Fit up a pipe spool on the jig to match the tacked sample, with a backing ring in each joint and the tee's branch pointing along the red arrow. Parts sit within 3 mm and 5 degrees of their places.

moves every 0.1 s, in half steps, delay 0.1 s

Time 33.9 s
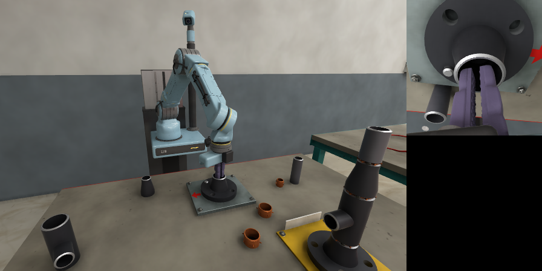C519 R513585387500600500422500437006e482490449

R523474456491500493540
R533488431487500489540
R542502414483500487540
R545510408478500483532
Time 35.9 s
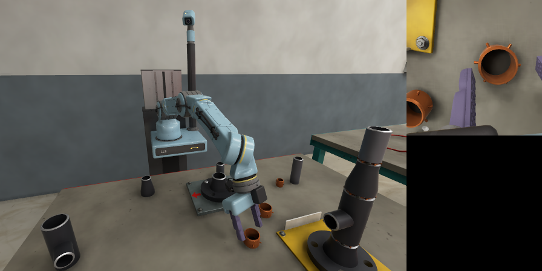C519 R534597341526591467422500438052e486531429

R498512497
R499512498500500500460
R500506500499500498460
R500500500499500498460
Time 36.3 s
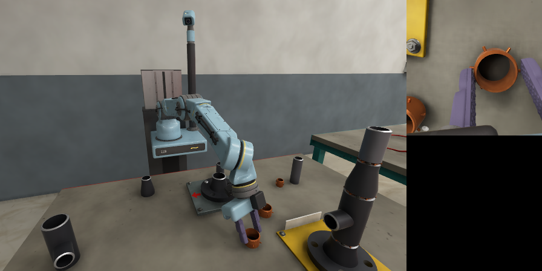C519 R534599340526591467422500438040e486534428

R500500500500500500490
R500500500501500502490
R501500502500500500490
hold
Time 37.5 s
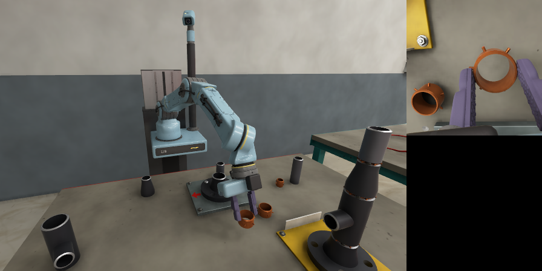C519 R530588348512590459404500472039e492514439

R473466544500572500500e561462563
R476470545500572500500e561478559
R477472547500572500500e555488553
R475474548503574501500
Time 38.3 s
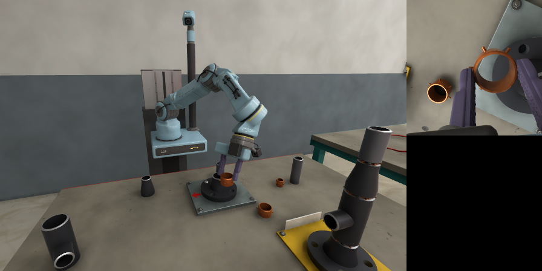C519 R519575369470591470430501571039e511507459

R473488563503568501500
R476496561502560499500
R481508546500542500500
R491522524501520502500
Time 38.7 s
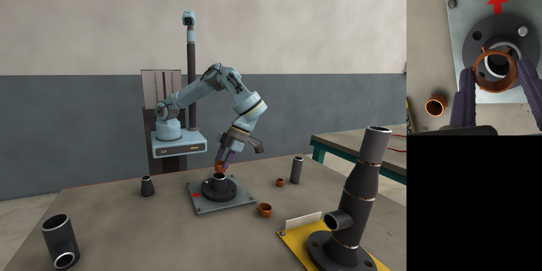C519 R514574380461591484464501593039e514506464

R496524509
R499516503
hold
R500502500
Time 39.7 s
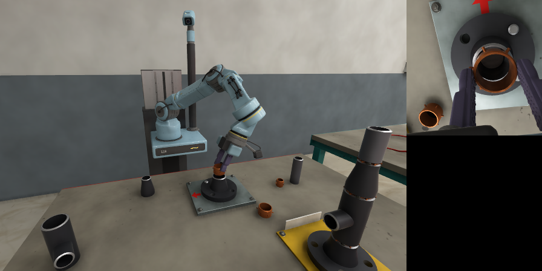C519 R514579382460591487468500595039e516508465

R500510500
R500510500
R500510500
R500512500
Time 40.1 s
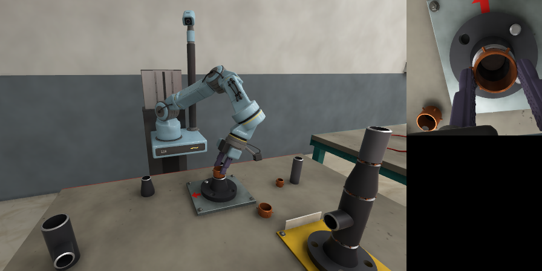C519 R513581382460591487468500595039e517509464

R501512502
R500512500
R500508500
R500504500
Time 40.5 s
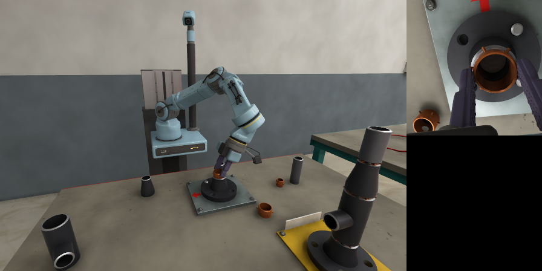C519 R513583382460591487468500595039e517510464

R500502500
hold
hold
R500502500499500498514
R500500500
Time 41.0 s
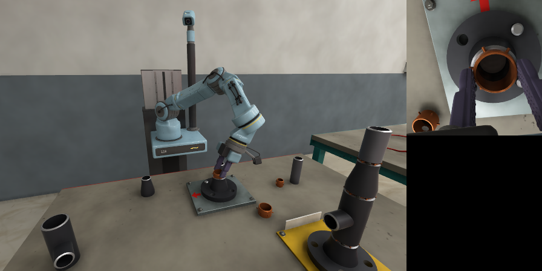C519 R513584382460591487468500595042e517510464

hold
hold
R499500498
R500500496
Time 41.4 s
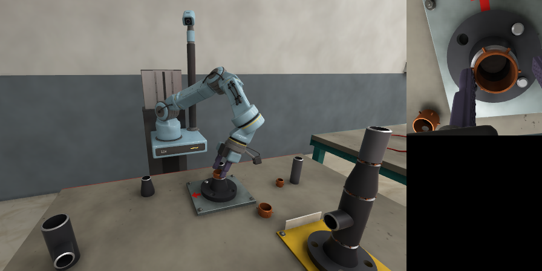C519 R513584382460591486468500595053e517510464

R501492495500500500513
R500476496
R488462491500496500500
R465460481500488500500
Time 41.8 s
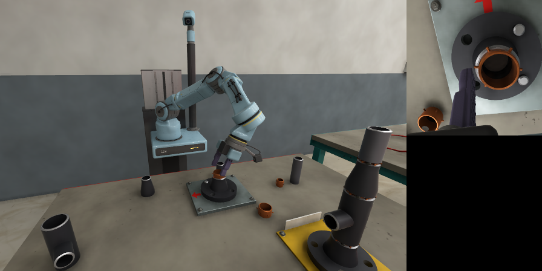C519 R513579380460591486467500594066e515508463

R443462467501474502500
R424466455501460502500
R414472447500450500500
R411478446500444500500
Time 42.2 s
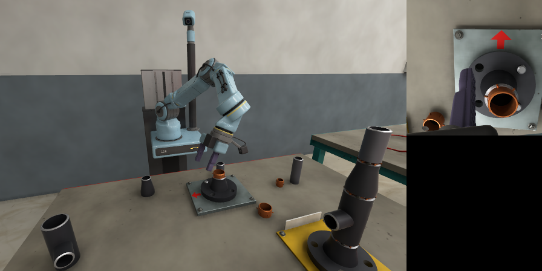C519 R498572371465591476443500582066e505499460

R411480446498440501500
R412482448498438501500
R415486448500436500500
R415488448500434500500
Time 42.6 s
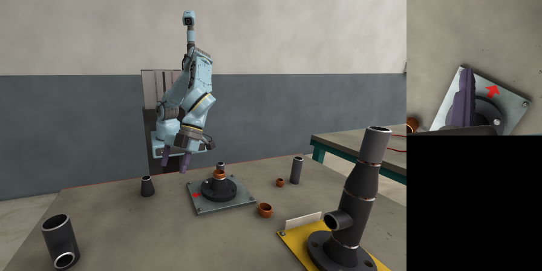C519 R481569361478591464415500552066e492491455

R420490452500436500500
R427490456500438500500
R427492456500440500500
R422494456500440500500
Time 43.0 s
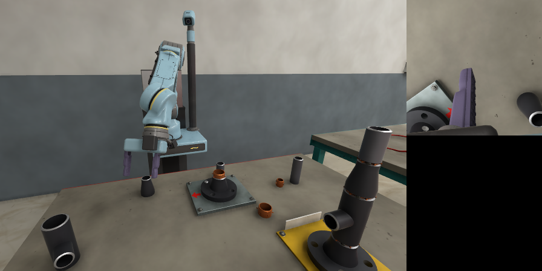C519 R462566350499591458400500502066e460485445

R421496454500440500500
R417498452500440500500
R413502452500442500500
R414506454499446498500
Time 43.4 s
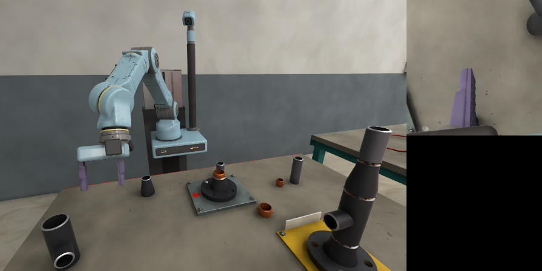C519 R447566341515591461407499463066e441490439

R419510455501452497500
R430516461502464499500
R445520470500476500500
R465520481499486498500
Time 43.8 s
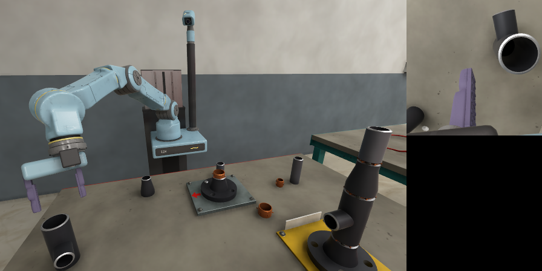C519 R429568331528591469425500434066e423512428

R482520490
R495512496
R500504500
hold
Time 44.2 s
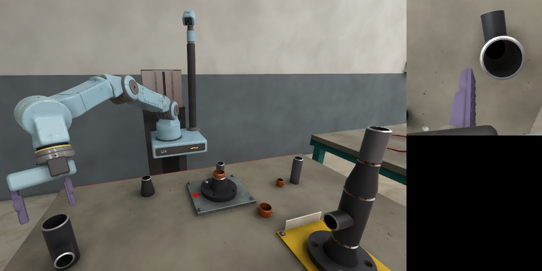C519 R427571330529591469426501432066e421516426

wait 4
R502500499
hold
hold
hold
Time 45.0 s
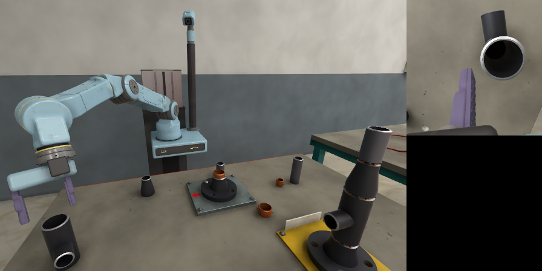C519 R427571330529591469426501433066e422516426

R504512491
R509526483498500501491
R507534484
R500530493500500500500
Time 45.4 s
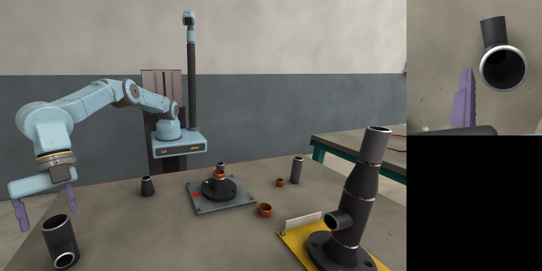C519 R428576327529590468426500433057e423521424

R499528498
R499526498
R497520499
R497518499500500500460
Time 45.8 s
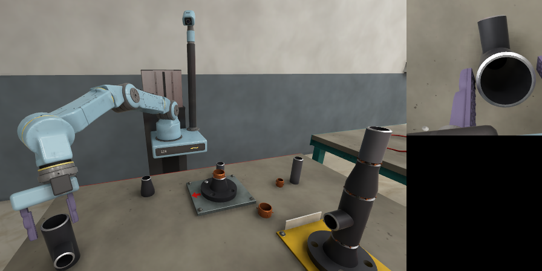C519 R428581327529591469426500432057e423524423

R500508500500500500460
R500502500500500500460
R500500500500500500460
R500500500500500500490
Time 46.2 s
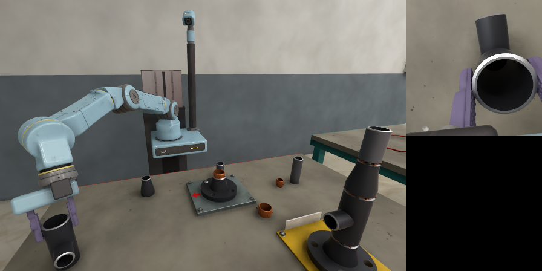C519 R428582327529591469426500432048e422525423

R500500500500500500490
R500500500500500500490
hold
R501498502
R505482504
R511464507500502500500
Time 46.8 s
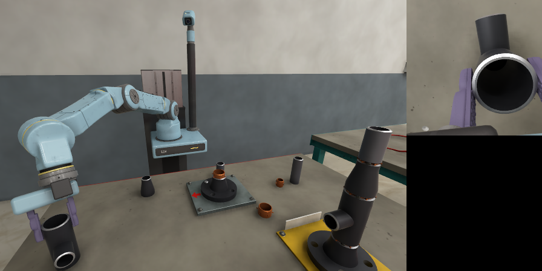C519 R428582327529591469426501432048e422525423

R527450514498514501500
R544450527498524501500
R561452536498534501500
R575454543500546500500
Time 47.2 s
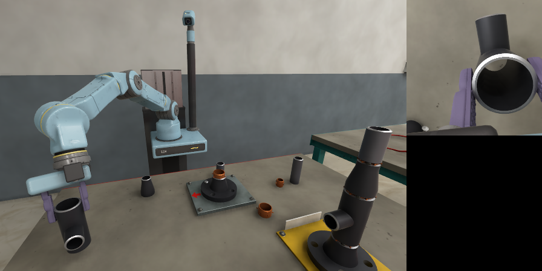C519 R437572332523591465416500446048e428506430

R584456550500556500500
R589458554500562500500
R586462553500564500500
R581468549500562500500
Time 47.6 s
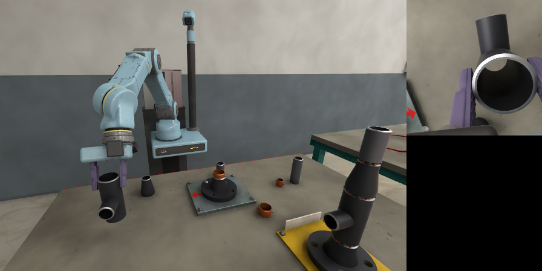C519 R456564344506591459401501488048e450488441

R577472547498562501500
R577474547498564501500
R578474549500564500500
R583474553500566500500
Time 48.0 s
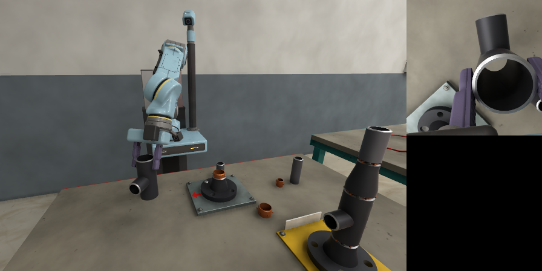C519 R472559354486591460407501536048e475484451

R590474556501570502500
R595478557501568502500
R595480557500566500500
R594484560500562500500e580540529
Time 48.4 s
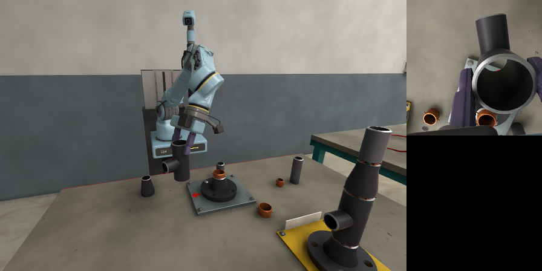C519 R491554367468591473436501577048e495489459

R597488561501556502500
R590496556501546502500
R575504546501536502500
R551516530500520500500
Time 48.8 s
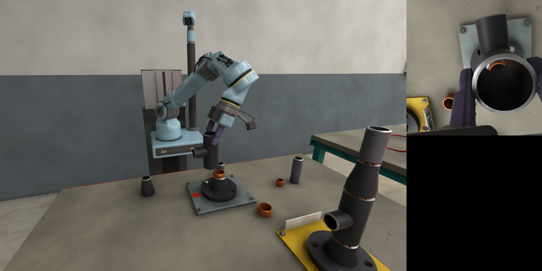C519 R509553379460591486468500595048e507497464

R527524514
R509522507
R504514502
hold
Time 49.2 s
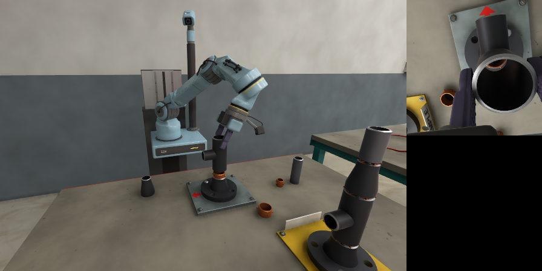C519 R513558380460591487470501595048e510499464

R500498500501500502500
hold
hold
R501498502
R499502503
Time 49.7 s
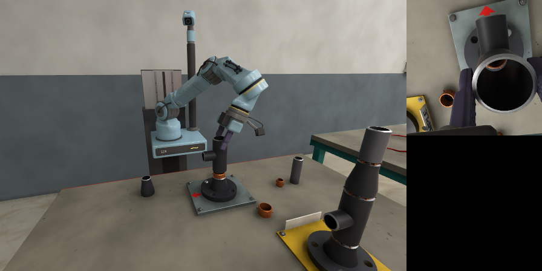C519 R513558380460591487470501596048e510499464

R497506502
R498506501
R500506500
R501506502
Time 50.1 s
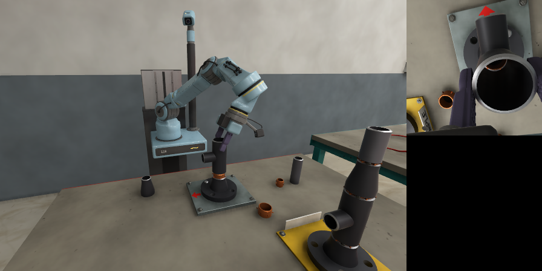C519 R512560380460591487470501595048e510499464

R498508501
R499508503
R500506500
R501504502
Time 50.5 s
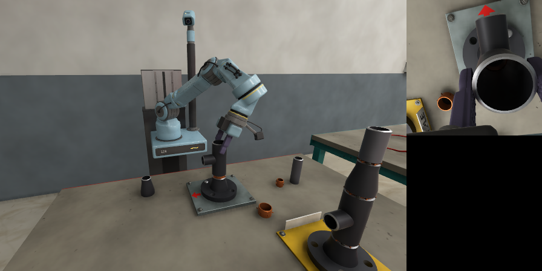C519 R512562381460591487470501596048e511500464

R500504500
hold
hold
R500500500500500500512
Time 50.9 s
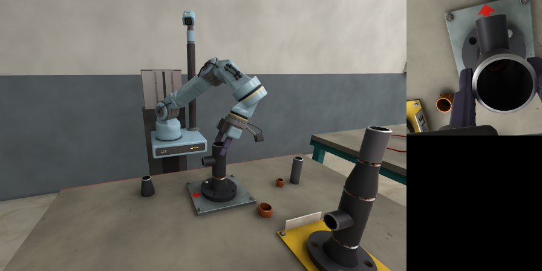C519 R512563381460591487470500596048e511501464

hold
R502500499
R502496496
R501478497
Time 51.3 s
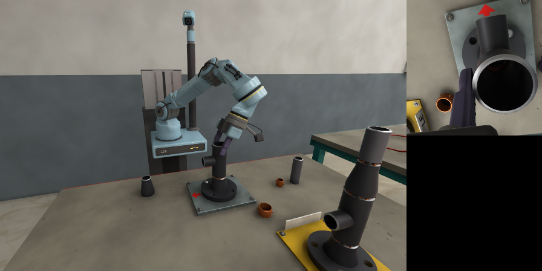C519 R513563380460591487470500596060e511501464

R499460498
R501450495500498500500
R509450483502492499500
R528462457502472496500
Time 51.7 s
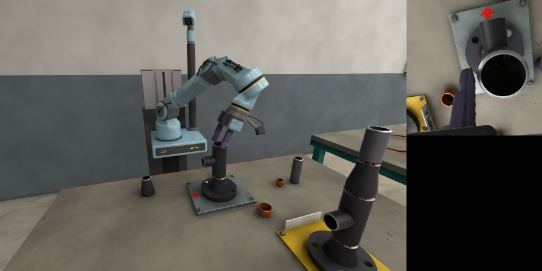C519 R513556380460591487470500595060e509499463

R548480436501452495500
R566502435503440493500
R576518445506432494500
R578532462506428494500
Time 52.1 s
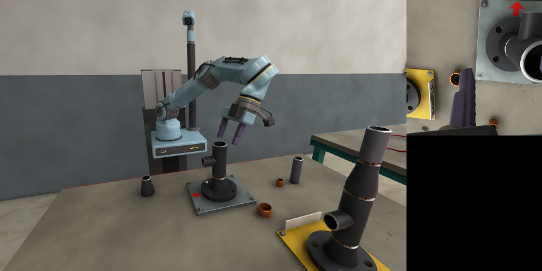C519 R524551367471593477437500578060e505508451

R575544478506428494500
R570550495506428494500
R567560502507428496500
R557566510508428498500
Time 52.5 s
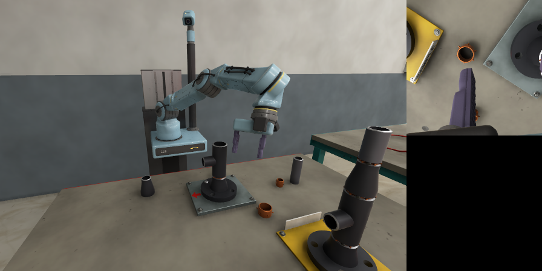C519 R540561363489595471406500535060e505513449

R547574512509428499500
R539584514509428499500
R533590515510432501500
R524588513508440502500
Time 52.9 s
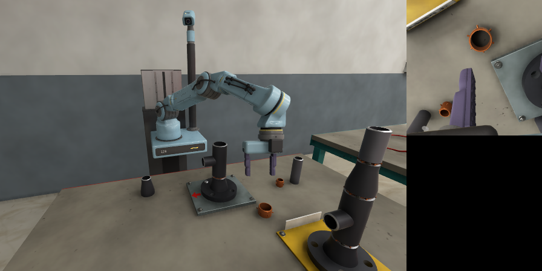C519 R548575365503597474401500488060e504515447

R514580508505452501500
R508560505503470501500
R502540503
R501518502500496500500
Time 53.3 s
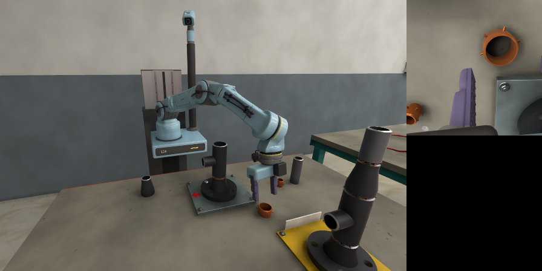C519 R552592367510598482412500453060e504523443

hold
R500502500
hold
R499502498
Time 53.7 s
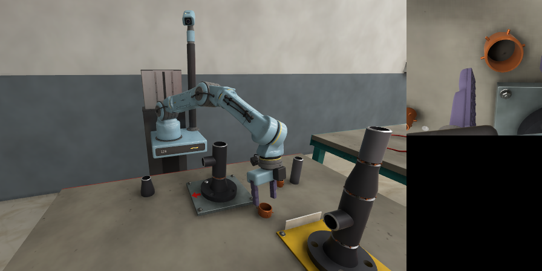C519 R552594367510598482412500452060e504523443

R495512491
R491522485500502500489
R493524488
R497518495
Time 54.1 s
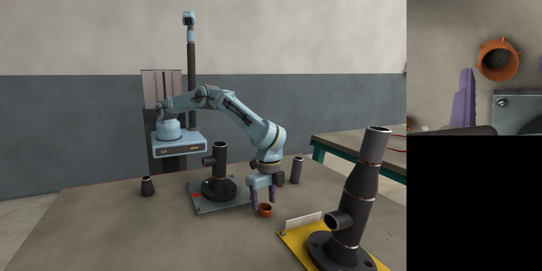C519 R551597365510598482412500453055e503526441

R496514498
R496510498
R499504498
hold
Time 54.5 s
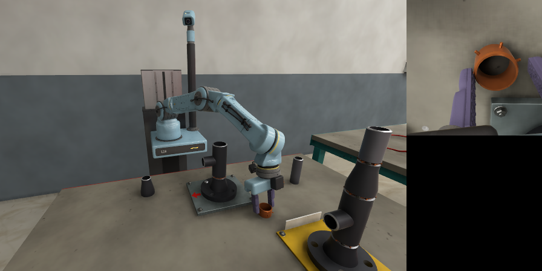C519 R550600365510598482412500453049e503528441

hold
R500500500500500500460
R500500500500500500460
R500500500500498500460
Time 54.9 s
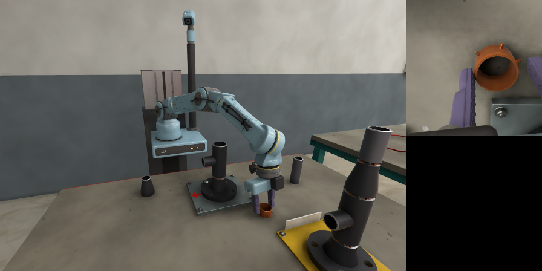C519 R550600365510598482412500453046e503528441

R500500500500498500460
R500500500500500500490
R500500500500502500490
R500496500500500500490
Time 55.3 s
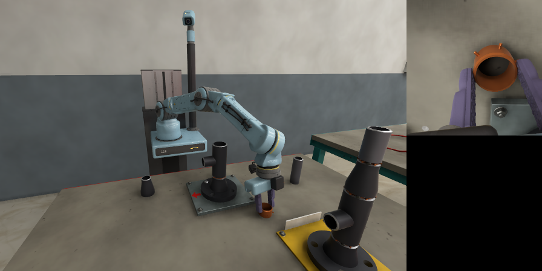C519 R550600365510598482412500452039e503528440

R500482500
R497462502
R491436508
R484418512
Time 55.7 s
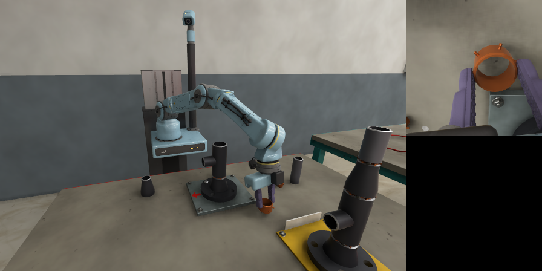C519 R550592365510598482412500452039e502522442

R475406517
R468406521
R464408526
R459410529
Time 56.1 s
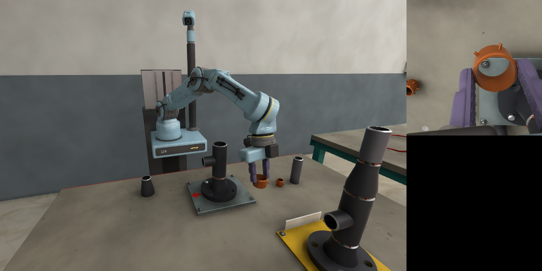C519 R543572370510598481412500452039e497504448

R452414533
R449416535
R447422539
R443428541
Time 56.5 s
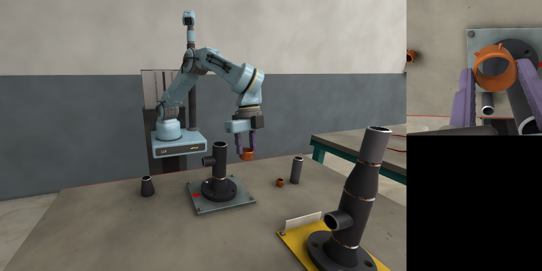C519 R532554378510598481412500452039e489486457

R440440543
R438454544
R448482538e471456541
R459504529
